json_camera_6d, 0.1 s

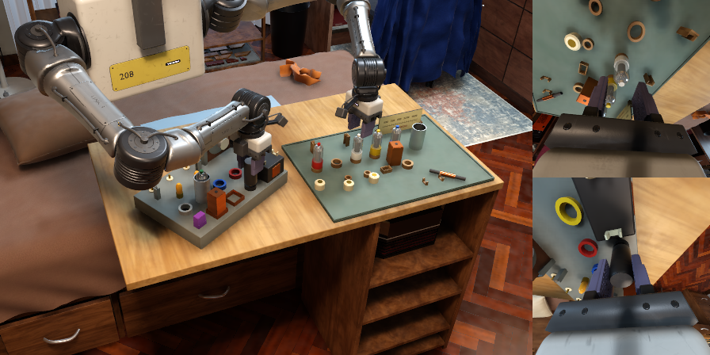R -40 -32 1532, -1 78 62, 77 40 -49, 33. L 261 -137 1667, -1 78 62, -59 -51 63, 40. Base. Camera 1829, 1 -78 -62
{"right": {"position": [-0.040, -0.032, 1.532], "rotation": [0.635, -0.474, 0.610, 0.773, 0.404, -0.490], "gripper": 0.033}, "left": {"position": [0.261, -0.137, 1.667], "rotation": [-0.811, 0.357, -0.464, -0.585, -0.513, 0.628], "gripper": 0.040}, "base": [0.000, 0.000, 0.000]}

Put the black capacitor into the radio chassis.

{"right": {"position": [-0.042, -0.032, 1.533], "rotation": [0.926, -0.224, 0.303, 0.376, 0.582, -0.721], "gripper": 0.001}, "left": {"position": [0.260, -0.137, 1.667], "rotation": [-0.811, 0.357, -0.464, -0.585, -0.513, 0.628], "gripper": 0.040}, "base": [0.000, 0.000, 0.000]}
